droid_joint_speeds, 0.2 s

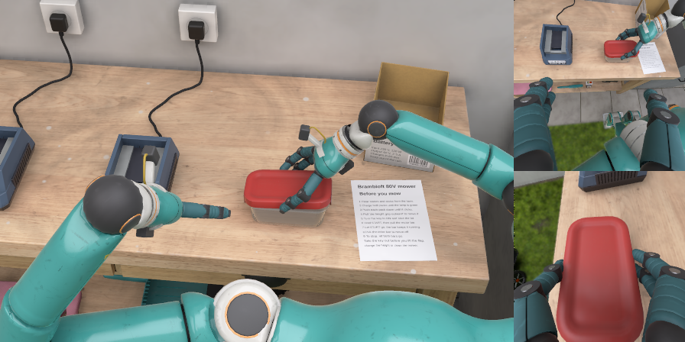R joints 109 30 -56 88 97 -66 82, 469 191 954, -10 67 -74, 99 0 -12, 91, tips 0 -56 146, 12 53 146, -12 51 147. L joints 144 139 -34 130 -40 108 -49, 208 349 1178, 63 -15 -76, -11 -99 10, 126, tips 0 75 145, 12 -74 147, -12 -74 147. Torso joints 369. Camera -511 143 2047, 68 8 -73, 10 -99 -1

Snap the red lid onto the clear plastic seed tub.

[-0.09, 0.09, -0.02, 0.24, -0.21, 0.18, 0.03, 0.40, 0.000, 0.000, 0.000, 0.000, 0.000, 0.000, 0.000, 0.000, 0.000, 0.00, 0.00, 0.00, 0.00, 0.00, 0.00, 0.00, 0.00, 0.000, 0.000, 0.000, 0.000, 0.000, 0.000, 0.000, 0.000, 0.000, 0.000]
